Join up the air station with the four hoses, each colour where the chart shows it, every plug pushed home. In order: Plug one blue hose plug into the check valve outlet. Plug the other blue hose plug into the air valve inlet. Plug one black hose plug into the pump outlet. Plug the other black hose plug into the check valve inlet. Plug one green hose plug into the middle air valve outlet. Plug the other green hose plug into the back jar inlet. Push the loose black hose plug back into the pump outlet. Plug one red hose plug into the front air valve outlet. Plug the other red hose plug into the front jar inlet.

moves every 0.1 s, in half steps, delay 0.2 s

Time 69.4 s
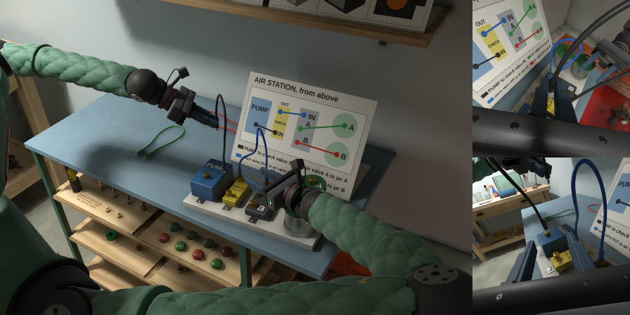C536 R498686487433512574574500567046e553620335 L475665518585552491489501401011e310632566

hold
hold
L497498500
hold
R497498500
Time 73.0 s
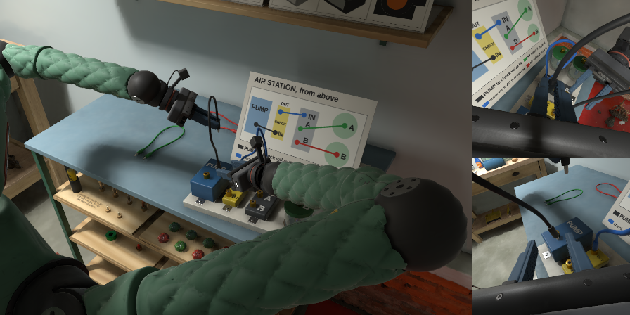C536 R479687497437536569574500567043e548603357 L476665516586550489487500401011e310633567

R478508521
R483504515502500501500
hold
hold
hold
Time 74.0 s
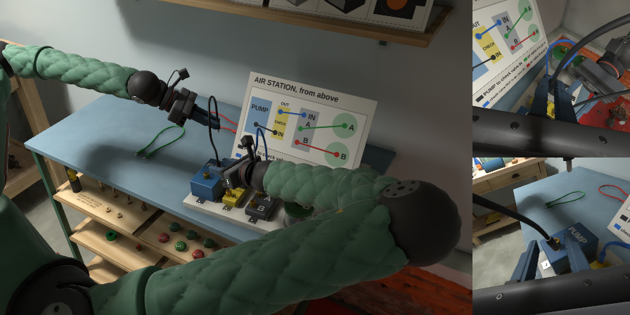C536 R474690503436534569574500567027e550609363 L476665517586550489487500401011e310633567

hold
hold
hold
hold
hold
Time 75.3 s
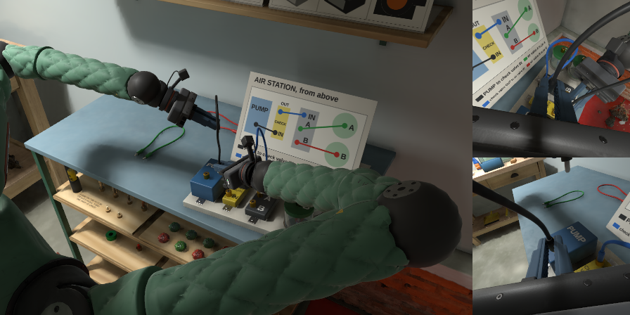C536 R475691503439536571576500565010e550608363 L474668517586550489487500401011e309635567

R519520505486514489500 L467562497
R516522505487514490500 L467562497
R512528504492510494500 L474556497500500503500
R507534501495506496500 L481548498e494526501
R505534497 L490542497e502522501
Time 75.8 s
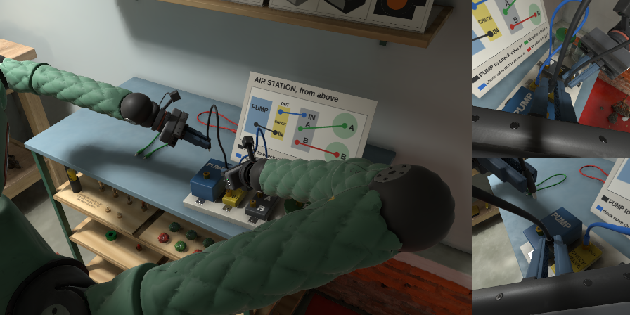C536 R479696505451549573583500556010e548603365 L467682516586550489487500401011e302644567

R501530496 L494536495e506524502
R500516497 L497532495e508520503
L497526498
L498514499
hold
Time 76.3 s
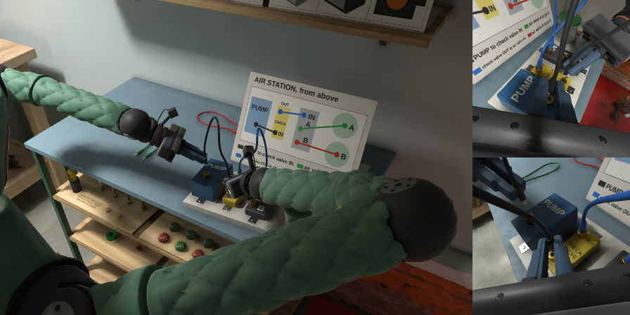C536 R481705505454551573584500554010e551611367 L464695516585551489487500401011e300651567

hold
hold
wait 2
L501496496
hold
hold
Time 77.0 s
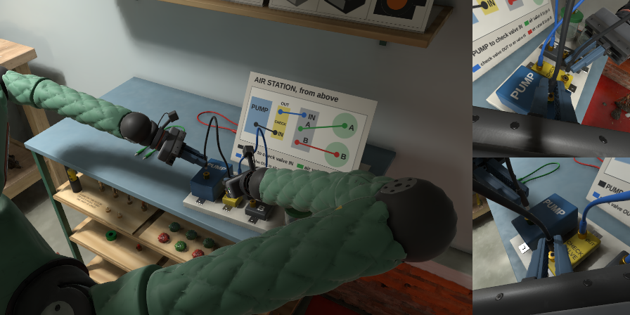C536 R480705505454551573584500554010e551611367 L464697516585551489487500401011e301652567

hold
R497500498 L499498494
R495502496498500499500 L499502492
R495502496 L499504492
R492502497 L499504492500500497500
R494506495 L498504493
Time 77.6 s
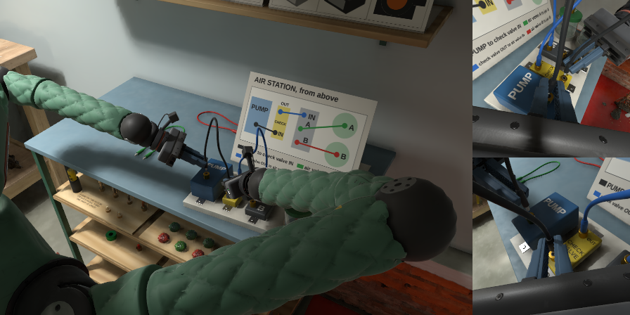C536 R480706505454552572584500554010e551611367 L464697515585551489487500401011e301653567

R498508496 L498506496
R501508498 L500508497
R500506500 L500508497
R498508499 L500508497
R498508499 L498508499
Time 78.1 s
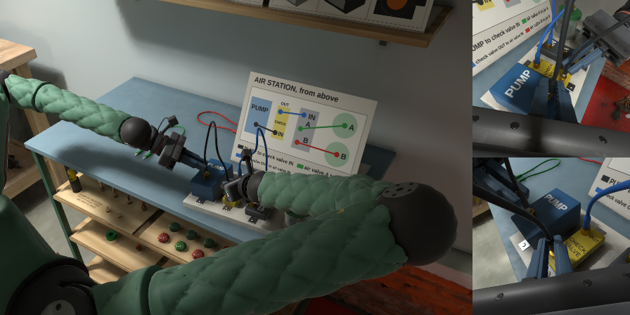C536 R479708505454552572584500554010e552614367 L464699514586550489487500401011e301655568

R498510499 L500512497
R500510497 L500512497
R500512497 L501512496
R498514499 L501514496
R498516499 L500518497
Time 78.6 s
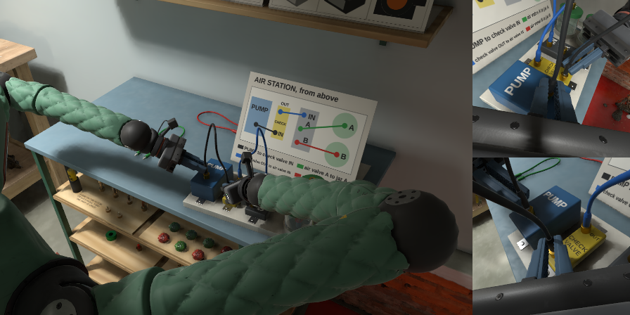C536 R479710505454551573584500554010e553618367 L464701515586549489487500401011e301658567

R498518499 L500518497
R498514499 L501514496
hold
hold
R498510499 L501510496
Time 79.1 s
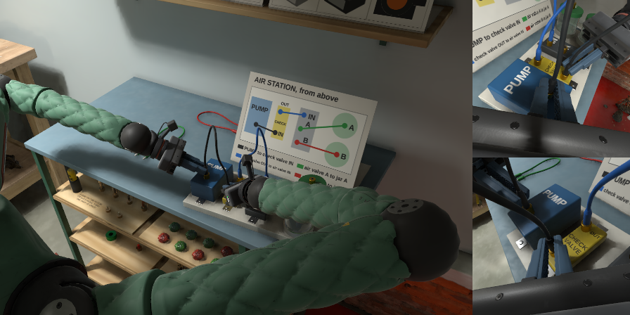C536 R479711504454550573584500554010e554621367 L464703515587548489487501401011e301660567

R498504499 L501504496e513482503
R498498499 L501498496e513480503
R498492499 L501492496
hold
hold
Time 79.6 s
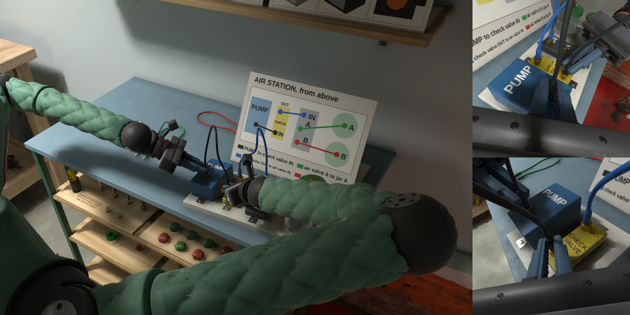C536 R479711505454551572584500554010e553619367 L464703515586550489487500401011e301658568

R498502499 L501502496
R498510499 L499510494
R498514499 L501512496
L501512496
R498510499 L501510496
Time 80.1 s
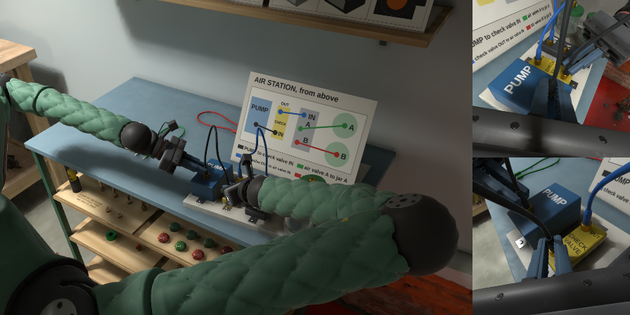C536 R479711504454550573585499553010e554621367 L464703515587549489487501401011e301659568

R498506499496500499519 L501506496499502504518
R498502499 L501502496
R498500499 L501498496
R498494499
hold
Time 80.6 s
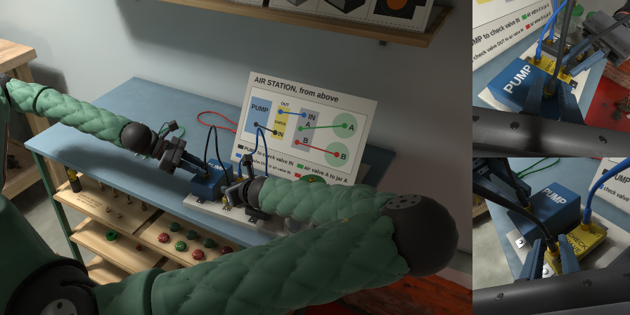C536 R479712505454551572584500553029e554619368 L464703515586550488487500401029e301658568

hold
hold
hold
hold
hold
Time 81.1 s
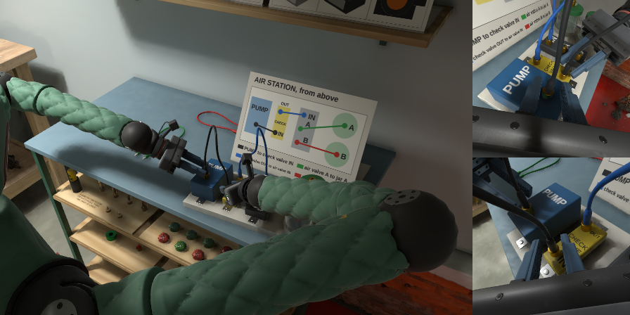C536 R479711505454552572584500554029e553618368 L464703514586550488487500401029e301658568

R509488482 L480488500
R519476466 L460474502
R522460456 L449462503e451468485
R526454454e472428468 L448454505500498503500e448466482
R538446448503500500500e463416456 L444444517501496511500e448472482
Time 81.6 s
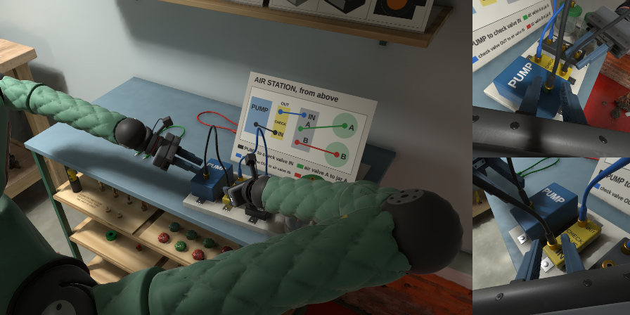C536 R483706499454552572585500553029e551610361 L457698515586550488487500401029e293654565

R551438441504502501503e458416440 L442438526502492524500e456462481
R567442433506502505500e464438423 L452448536504486541500
R580452430508502506505 L464464543504482554500
R589458432511502506500 L470472545503480558500
R589460432512502507500e478494417 L466474550499478560500
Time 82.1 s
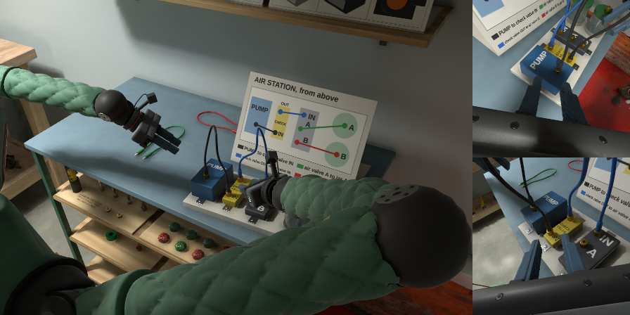C536 R498692482454546576585500552034e541594338 L443685524569572498497500400029e285641561

R590462428512502507500e480502418 L460480555497474559500
R587466428512502507505e484512424 L455492561494472556500
R590474428512504507500e487522429 L449504572491468554500
R588484429512504507500e492530435 L448518576489464550500
R590492431512502507500e497538442 L443530582487460546500
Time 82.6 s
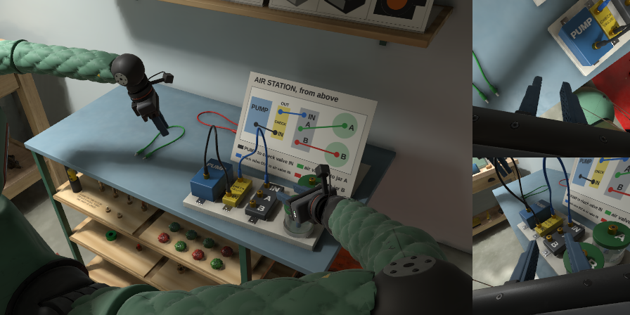C536 R523683463453533582587500550039e535595312 L432682540523597504522499403029e295628562

R592500427512502507504e499546449 L441542588485458545497
R590506428512504507500e501550453 L440550590481456541500
R590510428513504505500e504552460 L441550591479456537500
R583510433513502505500e506550469 L441550588477456536500
R572510440511502506503e507544478 L445548584475458532500
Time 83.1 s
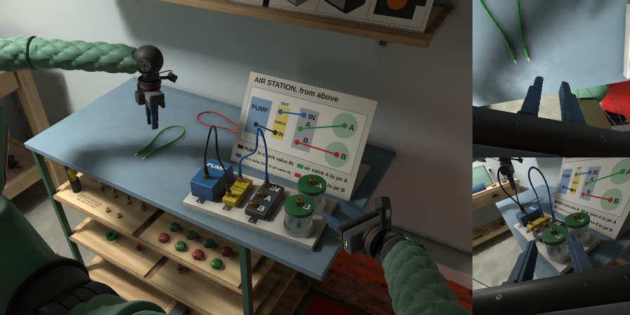C536 R546683445454521586588500547043e533604298 L418692561488599490555498417026e298628563

R555508452508502503500e508536486 L451550576476460527500
R537504468506502502500e508526493 L456552562478466521500
R518500484e508516503 L468558538485478513500
Re508510506 L478560516492488507500
L486552502498496503500
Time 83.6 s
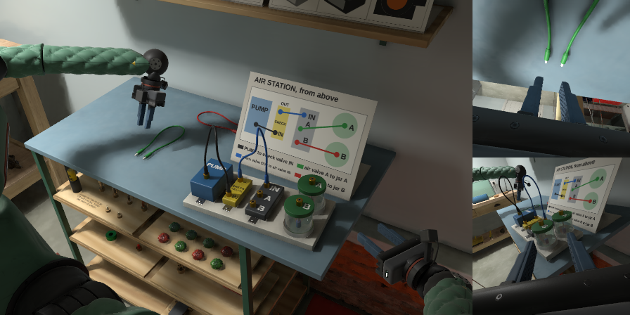C536 R562686433455512588589500546046e533614290 L406706581473588461581499442026e300635565

L492540494
L495522493
hold
hold
hold
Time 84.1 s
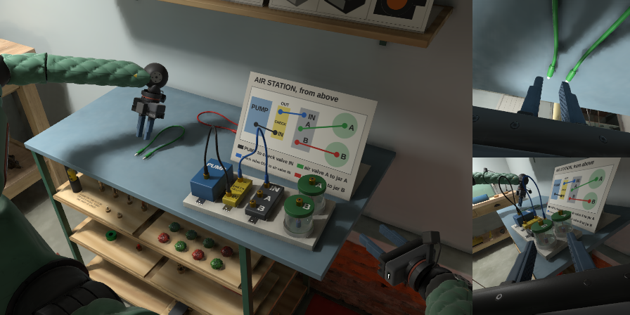C536 R563686433455512588589500546046e533614289 L403717581472587459583500444026e301640566

hold
R496494499 L498498503
R493494499
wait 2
R498496499
hold
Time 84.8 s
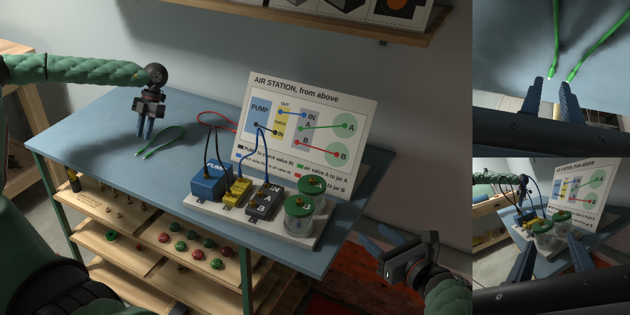C536 R562686433455512588589500546046e533614289 L403717581472587459583500444026e301640566

L494506495
L488518486
L483526479
L485526480e502506501
L488524486
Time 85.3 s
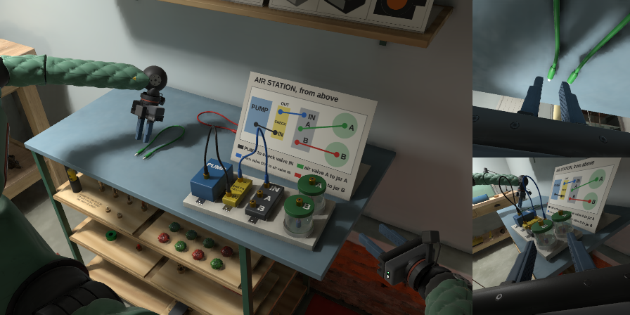C536 R562686433455512588589500546046e533614289 L401721579472587459583500444026e299642566

L492522491500502500500
L495522493
L497520498
L496514499
hold
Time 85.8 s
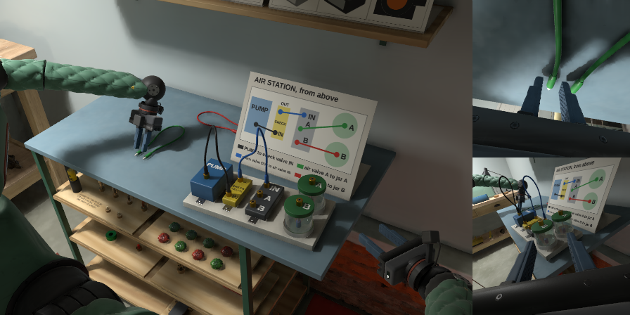C536 R562686433455512588589500546046e533614289 L400727576472587459582500443026e298643566

hold
L498498499500500500474
hold
hold
hold
hold
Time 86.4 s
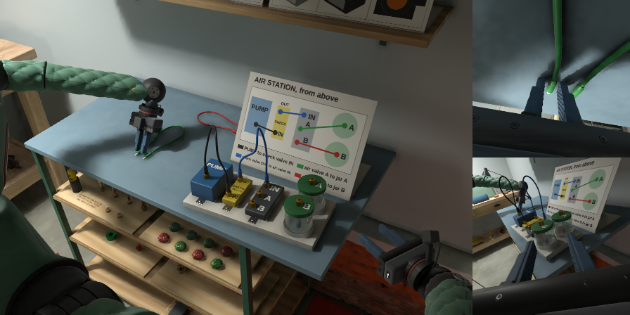C536 R562686433455512588589500546046e533614289 L400729576471587459582500443011e298644566

hold
L499474502505500497500
L500446503512500491500
L502420501518500486500
L506406499522502484500e473464486
L512398494524506483500e480460487
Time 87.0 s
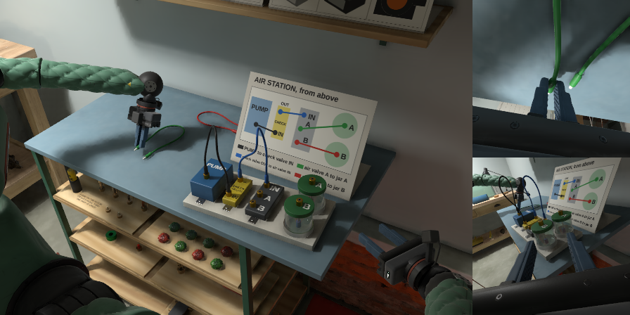C536 R562686433455512588589500546046e533614289 L400721577475590464582500443010e295642565

L520394490525508481500e484464488
L527402485525512481500e492470491
L533402477524516478500e496470492
L539406472523518477500e502470494
L545410469523520477500e508472496
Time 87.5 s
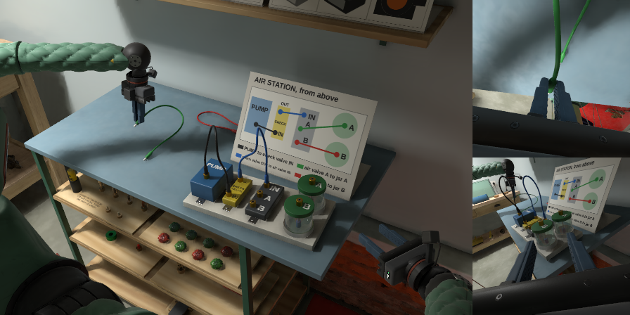C536 R562686433455512588589500546046e533614289 L407691573492599491576500435010e286631560

L554416466523520477500e517468498
L563418465523520474500
L573426465520518475500
L583436466517518478500
L591448467516514480500e565468511
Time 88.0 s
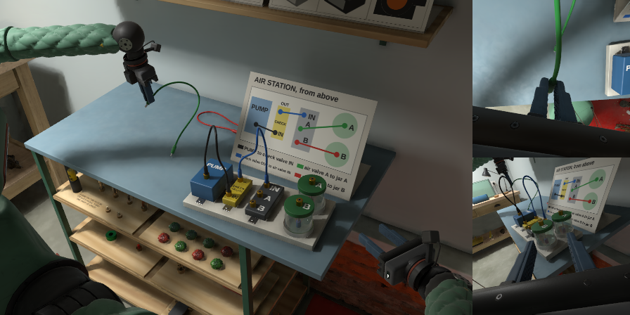C536 R562686433455512588589500546046e533614289 L424668564514598512563500422011e290622559

L596460471513512480500e571470510
L601468472511510483500e578472510
L602474473510508485500e587474509
L602476470509508482500e585480508
L603478469509510482500e588486508
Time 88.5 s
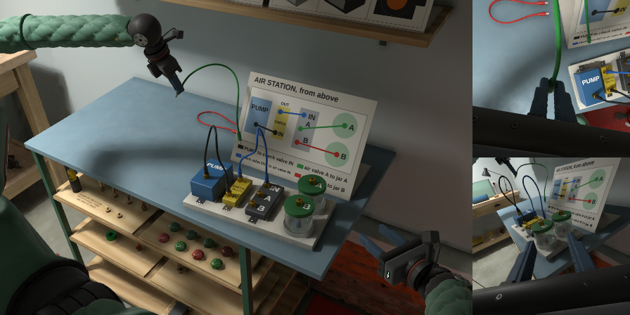C536 R562686433455512588589500546046e533614289 L449659557530593520555501416011e304615561

L600480466509510482500e588490505
L600482464509512482500e587492502
L598486460509514482500e584496503
L595490453508516481500e583500501
L593492446508518481500e581506500
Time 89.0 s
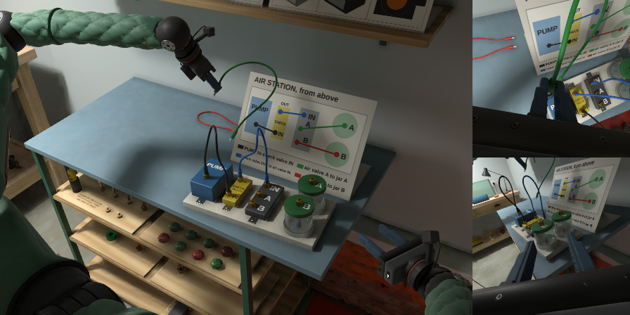C536 R562686433455512588589500546046e533614289 L480653546548584524544500410011e330609561

L591496439508520481500e582510498
L589498435506522482500e584514497
L583500433505522484500e581518497
L582502427502522484500e583520494
L579504425502522484500e583520491
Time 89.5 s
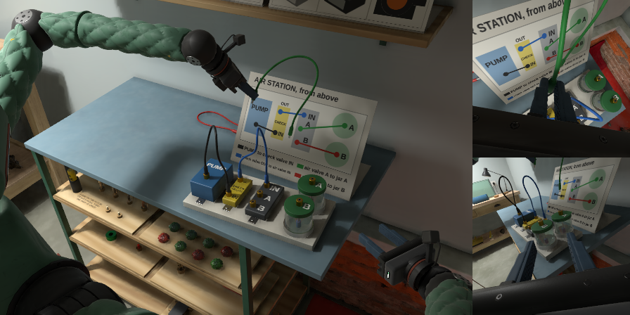C536 R562686433455512588589500546046e533614289 L504653531563575519528500404011e347610561

L572506421502520484500e579522490
L567508415502516484500e583524488
L557512410501510486500e584520484
L551512408501506486500e582518480
L543516406501504486500e581520477
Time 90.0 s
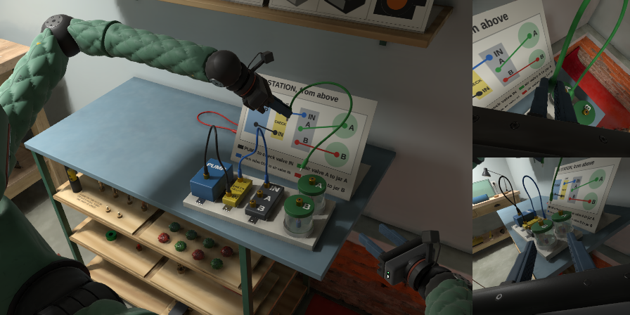C536 R562686433455512588589500546046e532614289 L525655509575565509511500401011e367613558

L536518406501500488500e580522476
L530518407501498488500e582524473
L525516413500498490500e577528474
L522514420500498490500e572528473
L519512431500496490500e565522472
